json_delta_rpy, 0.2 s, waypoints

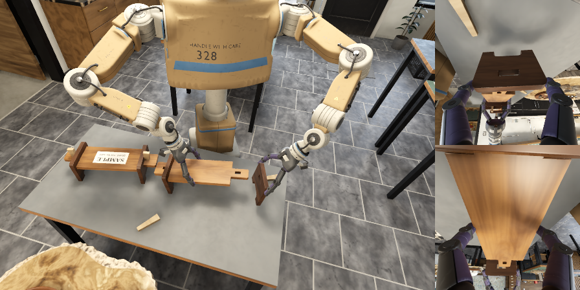R 341 -138 99, 15 44 -89, -95 32 0, 104, tips 0 -63 146, 0 57 147. L 435 104 140, -6 -56 -82, 99 -14 2, 120, tips 0 74 146, 0 -63 147. Base. Camera 922 -198 872, -66 16 -73, 18 98 5

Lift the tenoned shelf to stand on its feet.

{"right": {"position": {"x": 0.0, "y": -0.3, "z": 0.7}, "grip": 0.70, "thumb": {"thumb_x": 0.0, "thumb_y": 21.0, "thumb_z": 1.5}, "index": {"index_x": 0.0, "index_y": -31.0, "index_z": -1.0}}, "left": {"position": {"x": -14.4, "y": -10.2, "z": 0.7}, "rotation": {"roll": -1.0, "pitch": 0.3, "yaw": -7.5}, "grip": 0.84, "thumb": {"thumb_x": 0.0, "thumb_y": -17.3, "thumb_z": 5.1}, "index": {"index_x": 0.0, "index_y": 33.9, "index_z": 1.0}}, "base": {"forward": 0.0, "left": 0.1, "turn_left": 0.0}}
